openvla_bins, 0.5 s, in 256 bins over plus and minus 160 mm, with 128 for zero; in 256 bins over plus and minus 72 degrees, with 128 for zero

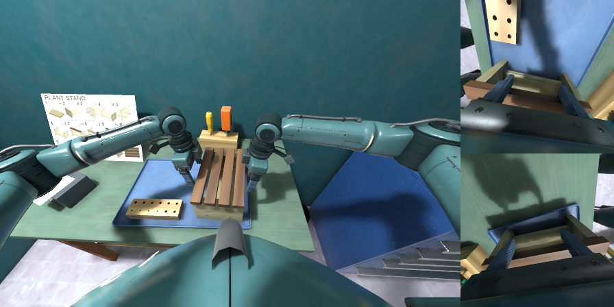R 69 79 528, -13 69 71, -10 71 -70, 90. L -123 63 542, 13 71 70, 9 -71 70, 90. Base. Head 0 45. Camera 557, 0 -71 -71

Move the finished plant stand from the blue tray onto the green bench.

113 129 131 128 124 131 208 143 131 128 127 131 126 209 128 128 128 128 128
